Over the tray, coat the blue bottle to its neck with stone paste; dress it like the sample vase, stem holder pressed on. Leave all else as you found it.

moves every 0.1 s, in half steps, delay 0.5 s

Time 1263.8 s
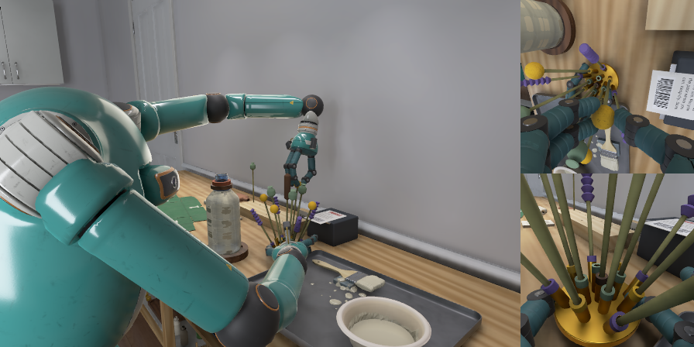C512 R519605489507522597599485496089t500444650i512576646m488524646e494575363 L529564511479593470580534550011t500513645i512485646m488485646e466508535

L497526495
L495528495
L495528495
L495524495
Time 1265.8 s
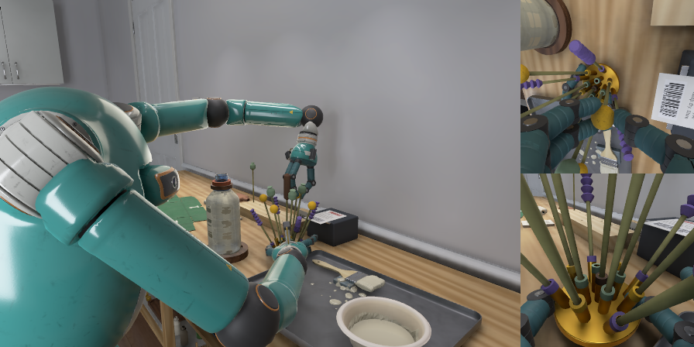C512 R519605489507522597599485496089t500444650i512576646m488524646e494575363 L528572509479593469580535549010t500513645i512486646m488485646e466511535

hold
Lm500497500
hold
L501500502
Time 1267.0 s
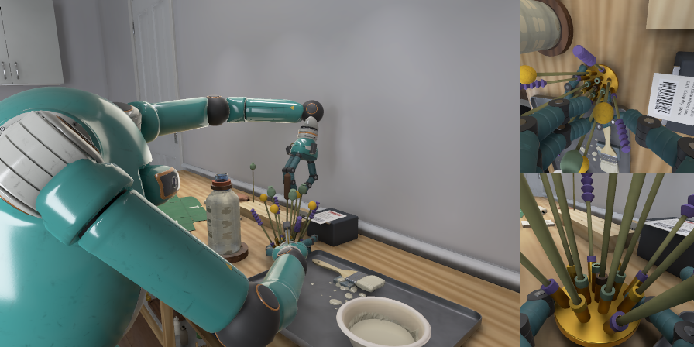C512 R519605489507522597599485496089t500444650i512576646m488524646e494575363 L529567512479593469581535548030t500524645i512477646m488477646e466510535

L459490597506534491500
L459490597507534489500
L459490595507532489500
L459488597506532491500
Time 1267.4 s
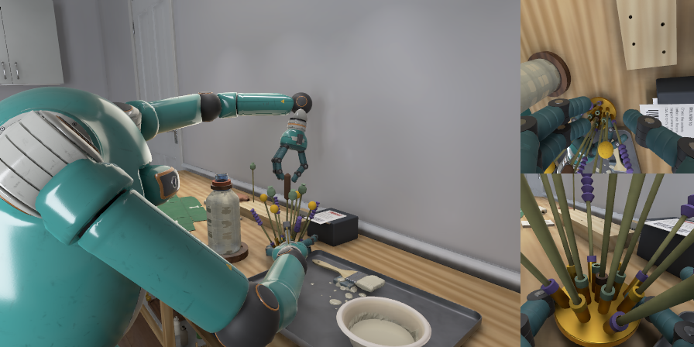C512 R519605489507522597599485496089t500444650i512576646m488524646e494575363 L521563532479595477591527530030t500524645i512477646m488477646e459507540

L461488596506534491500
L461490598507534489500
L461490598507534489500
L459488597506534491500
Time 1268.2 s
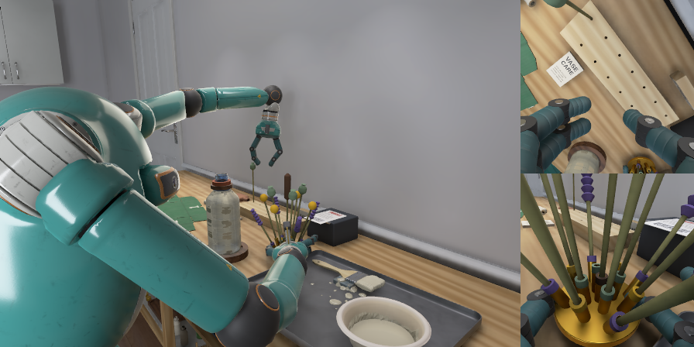C512 R519605489507522597599485496089t500444650i512576646m488524646e494575363 L504558574486599494598513483030t500524645i512477646m488477646e443504548

L490506524
L498502510500502498500
hold
hold
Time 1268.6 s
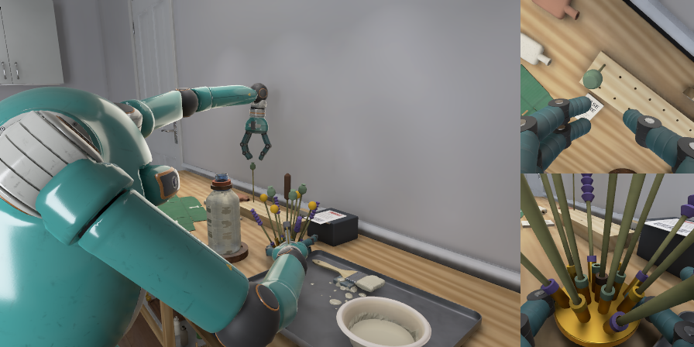C512 R519605489507522597599485496089t500444650i512576646m488524646e494575363 L495556594492600501592508461030t500524645i512477646m488477646e440503549

hold
hold
L502520500500500502500
L504538501
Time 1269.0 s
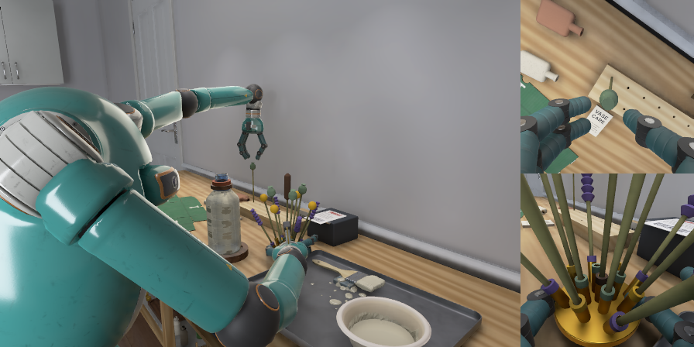C512 R519605489507522597599485496089t500444650i512576646m488524646e494575363 L493557599494600502590506456030t500524645i512477646m488477646e440504549

L503544503
L501536502500502502500
L500522500
L500506500500500500500
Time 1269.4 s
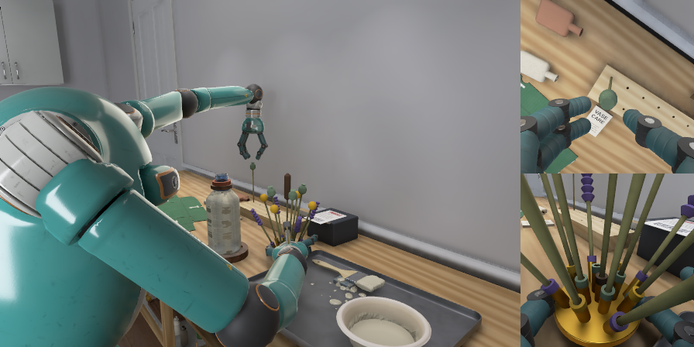C512 R519605489507522597599485496089t500444650i512576646m488524646e494575363 L493557599494600502590506456030t500524645i512477646m488477646e440504549

L500500500
hold
hold
Lm500501500
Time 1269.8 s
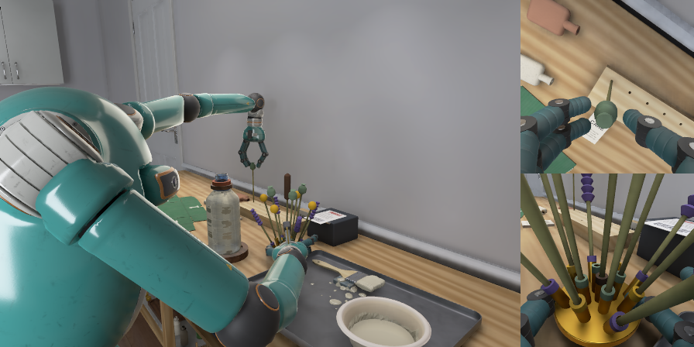C512 R519605489507522597599485496089t500444650i512576646m488524646e494575363 L494566599492600502589508455030t500524645i512477646m488477646e441508549

L500498502t500496500i500504500m500505500
hold
L502498500t500496500m500505500
Lt500496500i500504500m500505500
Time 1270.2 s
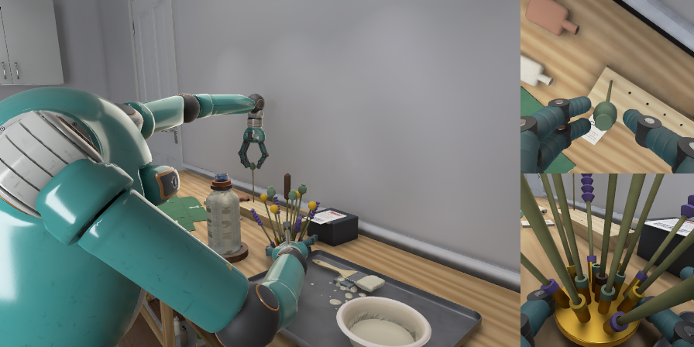C512 R519605489507522597599485496089t500444650i512576646m488524646e494575363 L494566599493600502589507455030t500524645i512477646m488477646e441508549

Lt500496500m500505500
Lt500496500i500503500m500505500
Lt500496501i500504501m500505500
Lt500501501m500500499
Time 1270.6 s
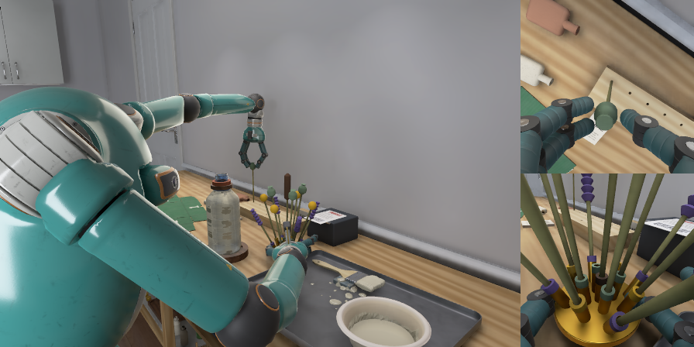C512 R519605489507522597599485496089t500444650i512576646m488524646e494575363 L494566599493600502589507455023t500520645i512480646m488481646e441508549

Lt500496499i500502500m500504499
Lt500485493i500509496m500511495
Lt500479489i500513493m500516493
Lt500481490i500513494
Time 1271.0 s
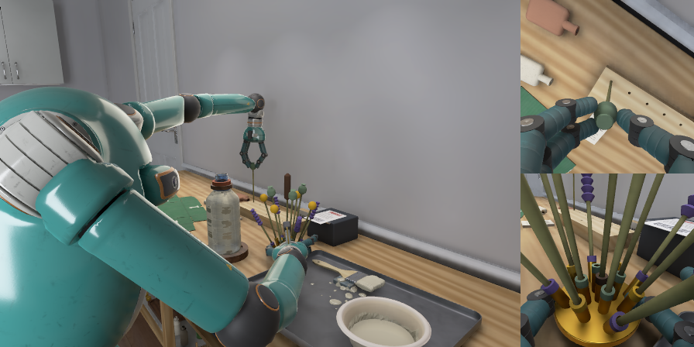C512 R519605489507522597599485496089t500444650i512576646m488524646e494575363 L494565599493600502589507455015t500517645i512483646m488486647e442508549

Lt500481491i500514495m500516494
L500496500
L500474500
L500446498
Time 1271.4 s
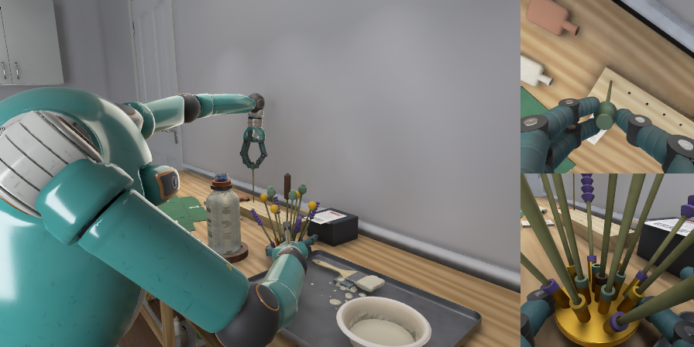C512 R519605489507522597599485496089t500444650i512576646m488524646e494575363 L494565599493600502589507455012t500515645i512485646m488487646e442508549

L504424482498498500500
L507418461496496499500e486454497
L514434431496494499500e467458502
L517456408496492501500
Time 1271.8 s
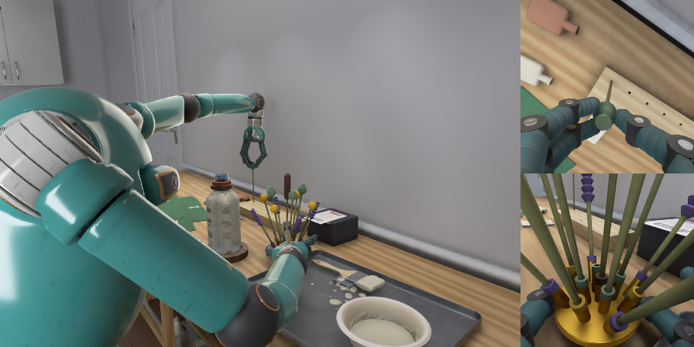C512 R519605489507522597599485496089t500444650i512576646m488524646e494575363 L494565599493600502589507455011t500514645i512486646m488487646e442508549

L522466396494492501500t500480491i500515494m500517493
L523468394492492498500t500478489i500517493m500519492
L523468394492492498500t500475487i500519491m500521490
L523468394494490501500t500474486i500520491m500522490
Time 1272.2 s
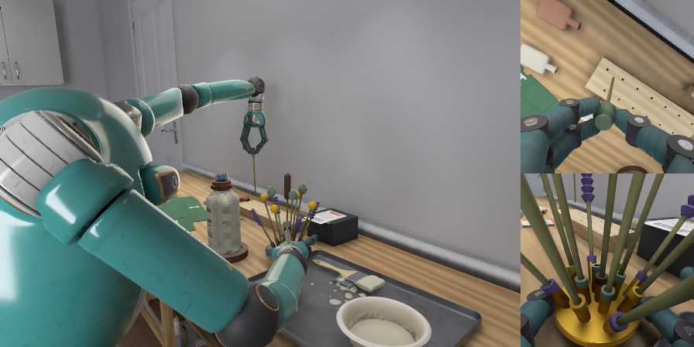C512 R519605489507522597599485496089t500444650i512576646m488524646e494575363 L495549594494600500590506457011t500514645i512486646m488487646e441501548

L525468395494490501500
L524468397492492498500t500476487i500518491m500521490
L522468398492492498500i500519491
L522466396494490499500m500521491
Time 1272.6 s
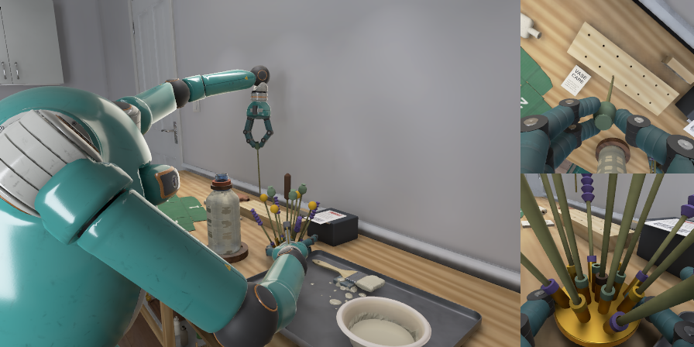C512 R519605489507522597599485496089t500444650i512576646m488524646e494576363 L500541571494600497593504462010t500514645i512486646m488487646e434496549

L523468394494490501500t500481491i500514494m500516493
L523470394494492501500t500482492m500516494e530484486
L525484395494492499500
L524502397494492499500
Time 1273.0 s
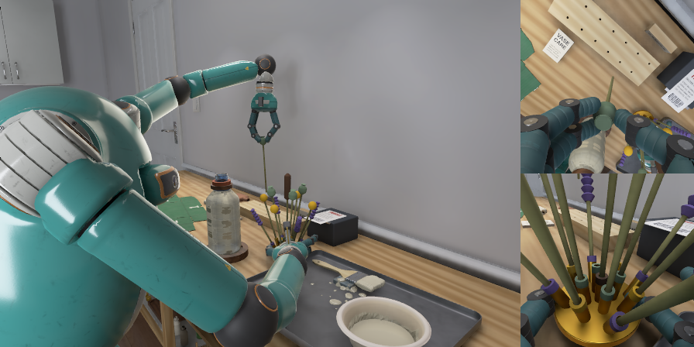C512 R519605489507522597599485496089t500444650i512576646m488524646e494576363 L505534549496600492595502469010t500514645i512486646m488488646e434494549

L521536410494492499500
L516570430
L511594453496498499500t500479489i500516493m500518492
L508598473t500481491i500514494m500516493
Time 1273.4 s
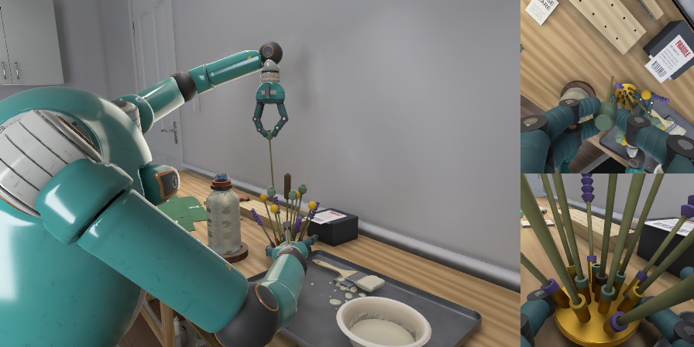C512 R519605489507522597599485496089t500444650i512576646m488524646e494576363 L510527526497599488597500475011t500514645i512486646m488487646e440492546

L506584485t500479489i500516493m500518492
L502562490500500500500i500515493
L501532494t500481491i500514494m500516493
L500512498
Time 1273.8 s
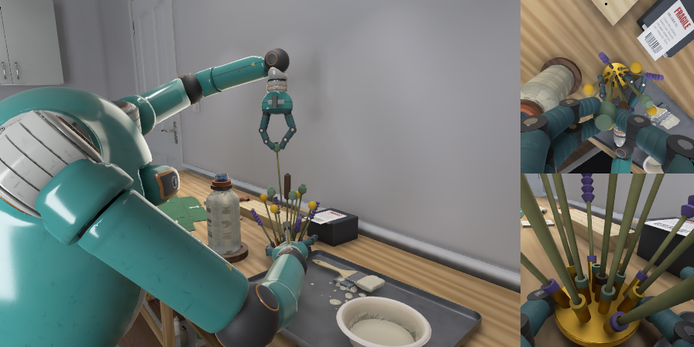C512 R519605489507522597599485496089t500444650i512576646m488524646e494575363 L514537508498599486598499479011t500514645i512486646m488488647e446493544

hold
hold
hold
hold
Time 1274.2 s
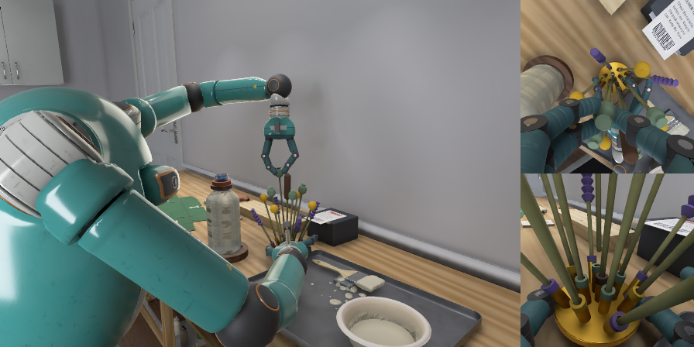C512 R519605489507522597599485496089t500444650i512576646m488524646e494575363 L515553504498599485598499479010t500514645i512486646m488488647e447499545

L504502501499500504500
L506506499497500505500e512498494
hold
hold
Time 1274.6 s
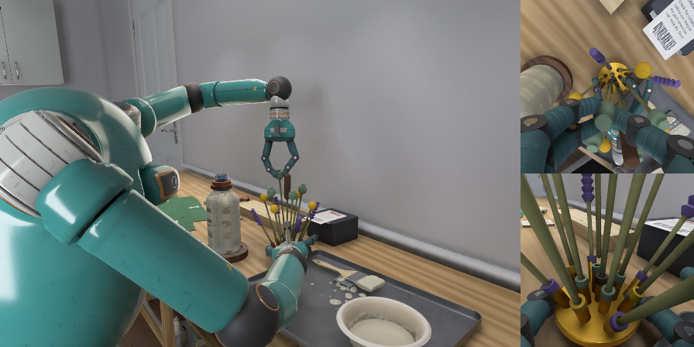C512 R519605489507522597599485496089t500444650i512576646m488524646e494575363 L515554504498599485598498479011t500514645i512486646m488487647e447500545

hold
hold
hold
L500504500
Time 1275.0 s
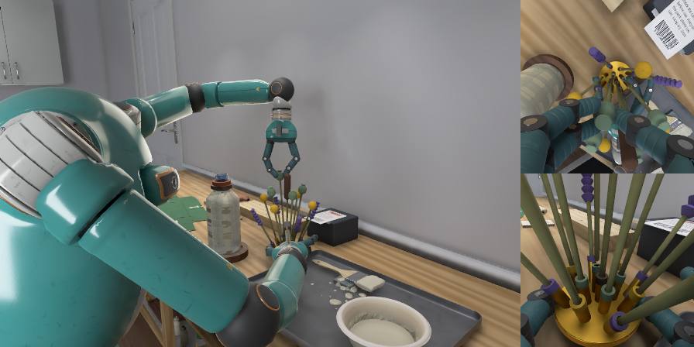C512 R519605489507522597599485496089t500444650i512576646m488524646e494575363 L515555504496598483598501479011t500514645i512486646m488487647e449500545

L500506500
L500510500
L500514498
L501520496
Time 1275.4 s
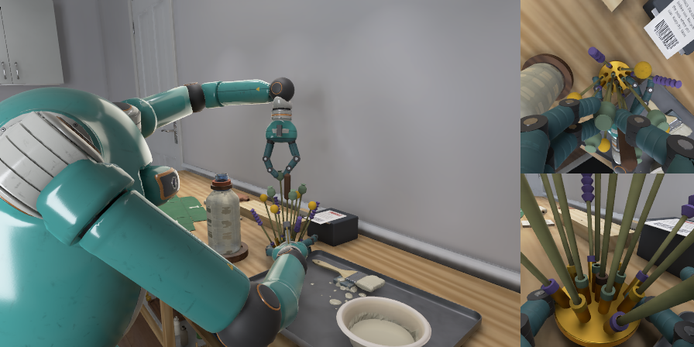C512 R519605489507522597599485496089t500444650i512576646m488524646e495575363 L515555504496598483598500479011t500514645i512486646m488487647e449500545

L501526494
L501530494t500479490i500516493m500518492
L501532496t500477488i500518492m500520491
L501530496t500474486i500520491m500522490
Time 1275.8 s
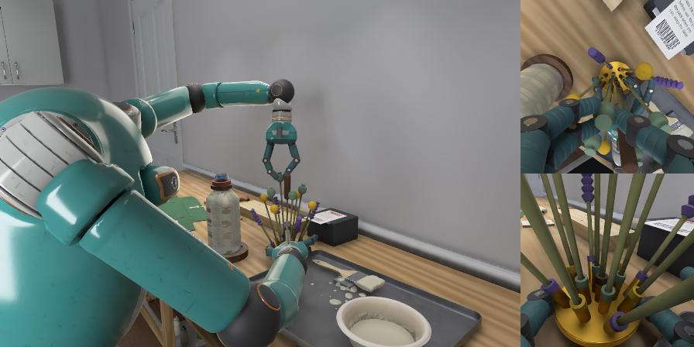C512 R519605489507522597599485496089t500444650i512576646m488524646e495575363 L515556504496598483598500479011t500514645i512486646m488487647e449500545

L501524496
L500518498
hold
hold
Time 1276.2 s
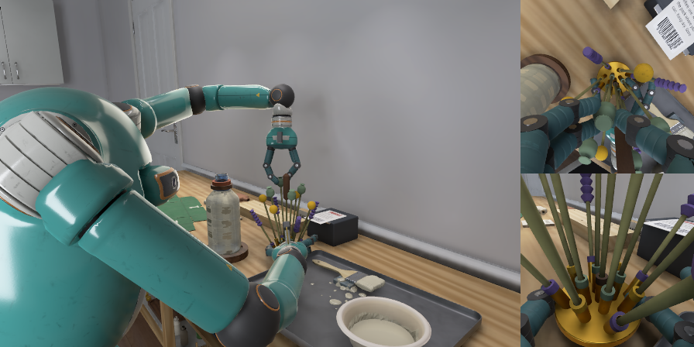C512 R519605489507522597599485496089t500444650i512576646m488524646e495576363 L516560503497599483598500480010t500514645i512486646m488488646e449501545

hold
L500512500
L500514498
hold
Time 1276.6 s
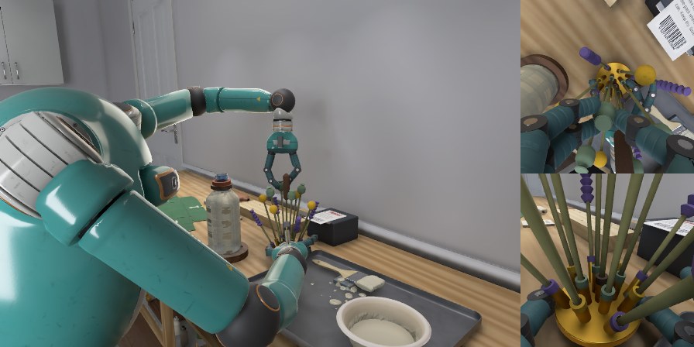C512 R519605489507522597599485496089t500444650i512576646m488524646e495576363 L516562503496598483598500480010t500514645i512486646m488488646e450503545

L498514500
hold
hold
L502500500500500500500
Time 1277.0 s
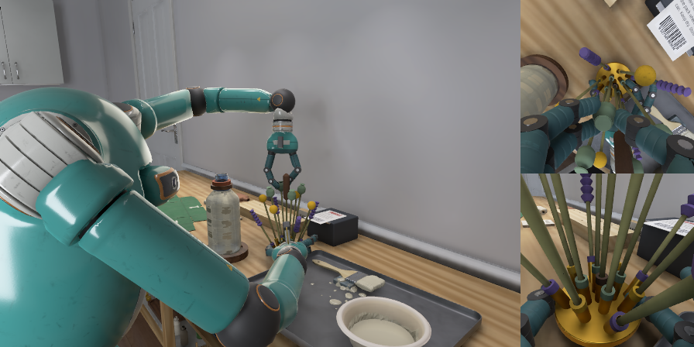C512 R519605489507522597599485496089t500444650i512576646m488524646e495576363 L516563503497598483598500480010t500514644i512486646m488488646e450503545

hold
hold
hold
Rm500496499 Lt500478489i500517492m500519491
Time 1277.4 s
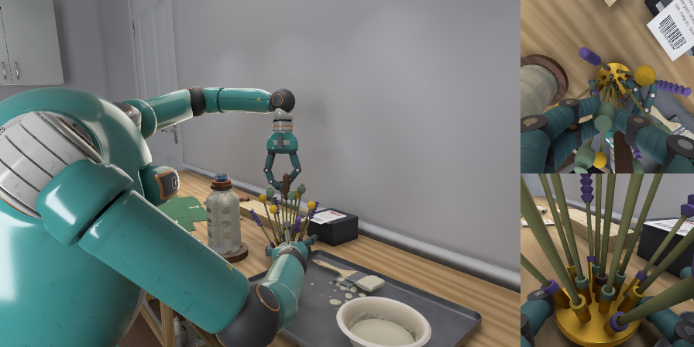C512 R519605489507522597599485496089t500444650i512576646m488524646e495576363 L516563503497598483598500480010t500513644i512486646m488488646e450503545

Rt500501500m500498500 Lt500491496i500507497m500508497
Rt500499500m500501500 Lt500501500i500499500m500499500
Rt500498500m500502500 Lt500502500i500498500m500498500
Rt500497500m500504500 Lt500503500i500497500m500497500
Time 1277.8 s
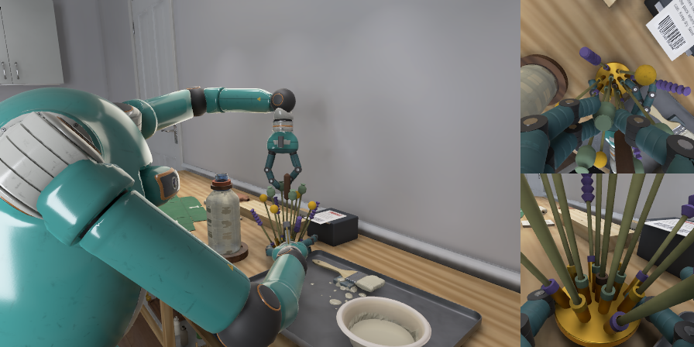C512 R519605489507522597599485496089t500444650i512576646m488524646e495575363 L516562503497598483598500480010t500514644i512486646m488488646e450503545

Rt500496500m500505500 Lt500503500i500497500m500497500
Rt500489498m500520500 L500502500t500507500i500493500m500491500
Rt500490497i500499501m500532499 Lm500492500
Rt500494497m500542497 Li500497501m500495500
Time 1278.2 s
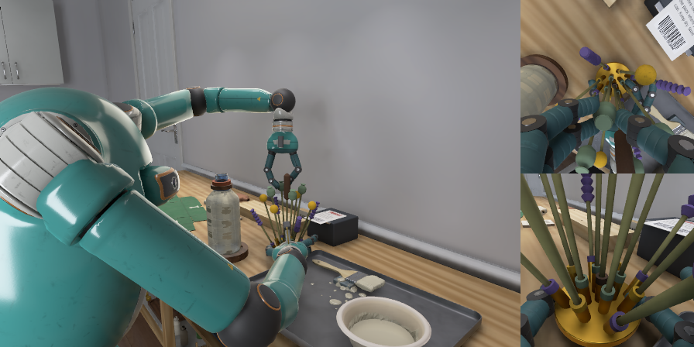C512 R519605489507522597599485496090t500443650i512576646m488524646e495575363 L516562503497598483598500480013t500515645i512484646m488486647e450503545

Rt500499497m500529498
Ri500499500m500513499 Lt500501501
Ri500499500m500501501
L500500500
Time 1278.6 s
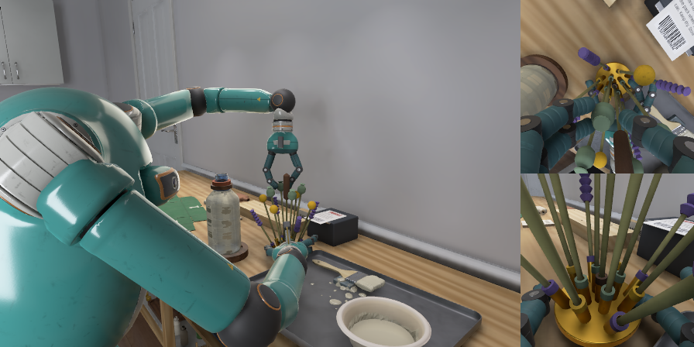C512 R519605489507522597599485496104t500435649i512576646m488536647e495575363 L516563503497598483598500480024t500521645i512479646m488480647e450503545

Ri500498500m500498501 L499486504
R500500500i500496500 L495466511501500502500
R500498500i500494500 L479454530504500501500
R500498500i500495500 L459452552504500499500
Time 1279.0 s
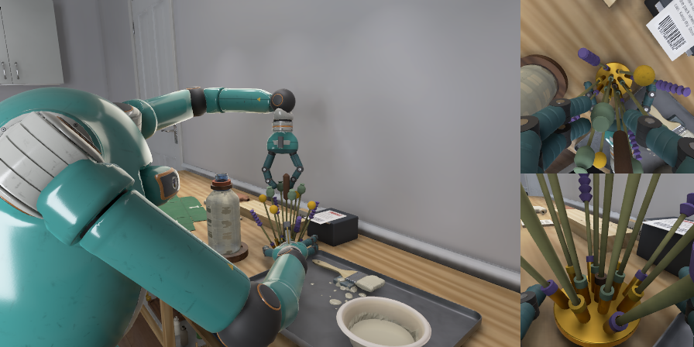C512 R519605489507522597599485496122t500433646i512574646m488569645e495575363 L516563503497598483598500480030t500524645i512477647m488477647e450503545

L445456569506500499500
L439462576506500499500
R500500500 L437464576506500499500
L437462576508500500500
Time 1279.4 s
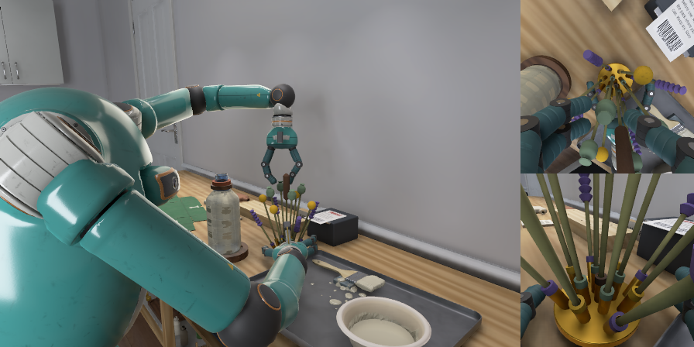C512 R519605489507522597599485496120t500432646i512571647m488567646e495575363 L515558504496599484598501479030t500524646i512477647m488477647e449502545

L438462574508502500500
L440462574508502500500
L437462576506500499500
L437462576507500497500
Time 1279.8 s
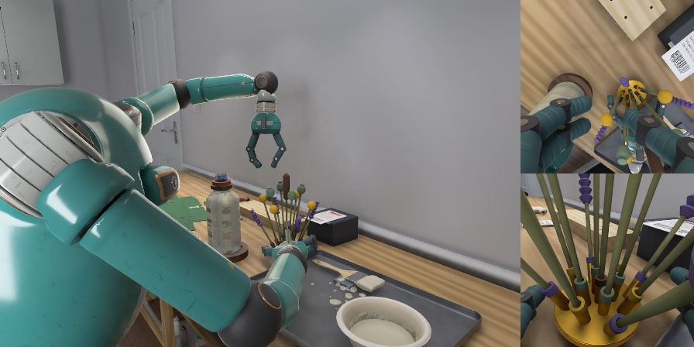C512 R519605489507522597599485496118t500432646i512567647m488567646e495575363 L503549520497599488598500480030t500524646i512478647m488477647e436497549

L440464572509500498500
L445466569508500500500
L456478556506500501500
L468492540504500501500
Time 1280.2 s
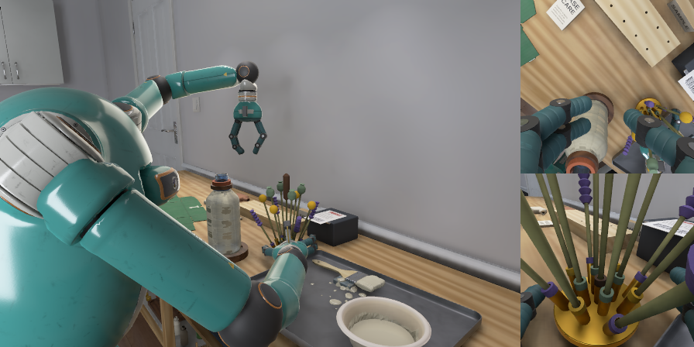C512 R519605489507522597599485496118t500432646i512567647m488567646e495575363 L490540536498600494598501479030t500524646i512478647m488477647e419493551

L483500521
L494500507
hold
hold
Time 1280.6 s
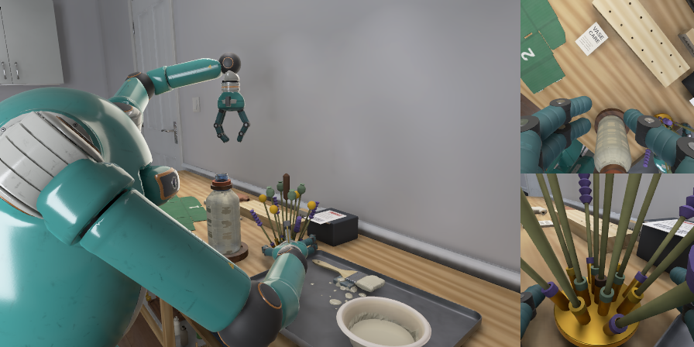C512 R519605489507522597599485496118t500432646i512567647m488567646e495575363 L477533551499600499598501479030t500524646i512478647m488477647e405491550

hold
hold
R493498504500512500500
R488498507500524500500e567416513
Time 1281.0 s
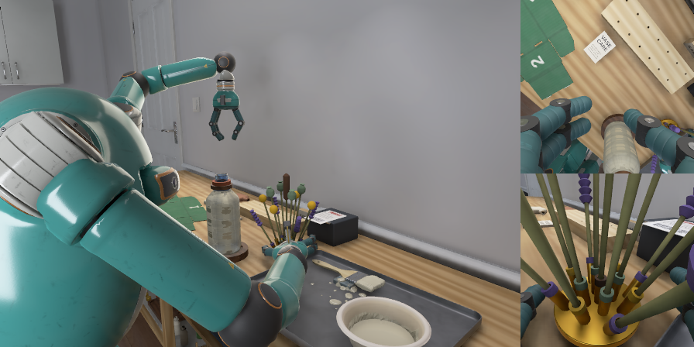C512 R519605489507522597599485496118t500432646i512567647m488567646e495575363 L474532555499600500598501479030t500524646i512478647m488477647e401490549

R491500502500532500500e557416530
R490508500498536500500
R492504500498530500500
R494502501498522500500
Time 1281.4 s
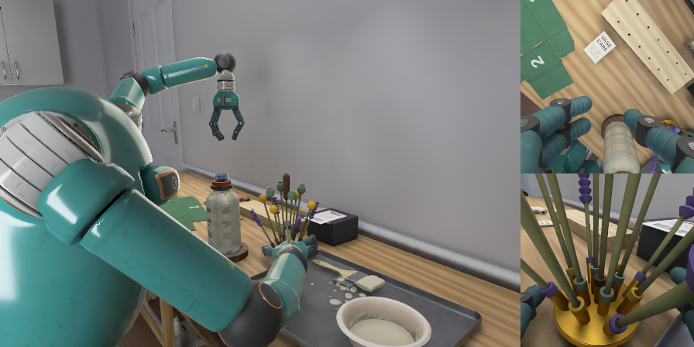C512 R519605489508522597599486495118t500432646i512567647m488567646e495575363 L474532555499600500598501479030t500524646i512478647m488477647e401490549

R498500501498512500500
hold
hold
hold
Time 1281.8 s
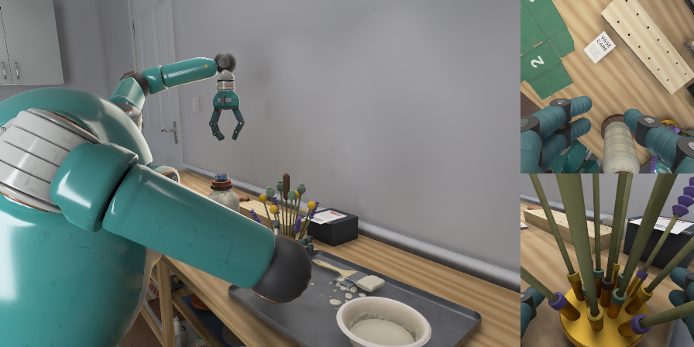C512 R517605490530522593595485472118t500432646i512567647m488567646e506560368 L474532555499600500598501479030t500524646i512478647m488477647e401490549

hold
Rt500509501m500487502
Rt500518504m500477504
Rt500518503m500477503
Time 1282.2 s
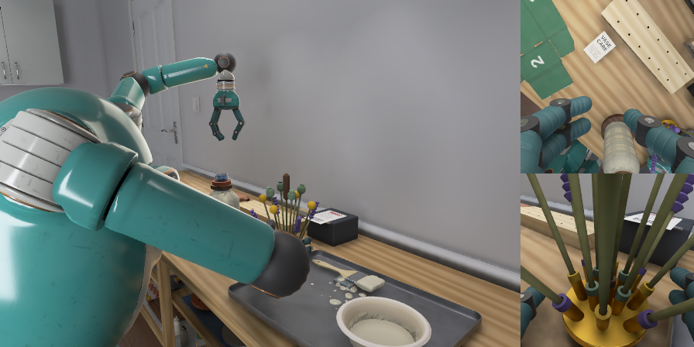C512 R517605490537523590593485465118t500432646i512567647m488567646e506560371 L474532555499600500598501479030t500524646i512478647m488477647e401490549

Rt500515501m500480501
Rt500509500m500486499
Rt500508499m500490498
Rt500508498m500492497
